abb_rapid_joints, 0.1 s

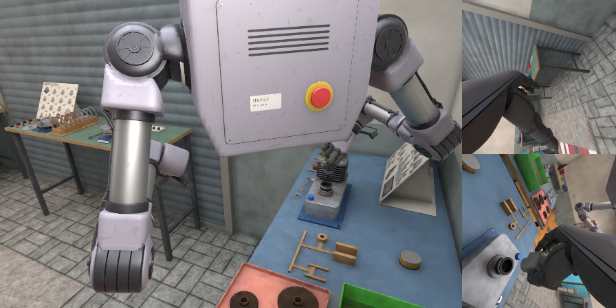R joints -1 45 103 92 -102 -133, 357 -343 202, 31 40 -87, -78 62 1, 42, tips 15 18 124, 23 76 125, 5 74 125, -12 43 56, -28 41 51. L joints -30 12 139 158 61 165, 343 282 230, 24 63 -74, -96 26 -8, 96, tips 15 12 123, 26 -105 124, 5 -106 125, -16 -106 122, -40 -102 103. Torso joints 602. Base. Camera -521 177 707, 89 -17 -42, -21 -98 -6
T_ROB_R: MoveAbsJ [-0.9,44.5,103.2,92.5,-102.2,-133.2], vmax, fine, tool0;
T_ROB_R: g_MoveTo 42.2;
T_ROB_R: Set_thumb [15.2,17.8,124.4];
T_ROB_R: Set_index [23.1,75.7,125.1];
T_ROB_R: Set_middle [5.0,74.4,125.0];
T_ROB_R: Set_ring [-11.7,42.5,55.8];
T_ROB_R: Set_little [-27.8,40.6,50.9];
T_ROB_L: MoveAbsJ [-29.8,12.1,139.2,158.3,60.5,164.8], vmax, fine, tool0;
T_ROB_L: g_MoveTo 96.0;
T_ROB_L: Set_thumb [15.0,12.0,123.1];
T_ROB_L: Set_index [25.9,-105.4,124.4];
T_ROB_L: Set_middle [5.0,-106.2,125.3];
T_ROB_L: Set_ring [-16.1,-106.3,121.7];
T_ROB_L: Set_little [-39.7,-102.0,103.2];
Set_torso [602.3];
Set_base [0.0,0.0,0.0];

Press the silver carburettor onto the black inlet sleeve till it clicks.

T_ROB_R: MoveAbsJ [-0.9,44.7,103.3,92.6,-102.1,-133.1], vmax, fine, tool0;
T_ROB_R: g_MoveTo 27.6;
T_ROB_R: Set_thumb [18.5,53.9,113.4];
T_ROB_R: Set_index [21.1,56.2,120.3];
T_ROB_R: Set_middle [5.0,57.0,119.1];
T_ROB_R: Set_ring [-11.6,42.2,56.1];
T_ROB_R: Set_little [-27.7,40.7,50.9];
Set_base [-0.3,0.2,0.0];
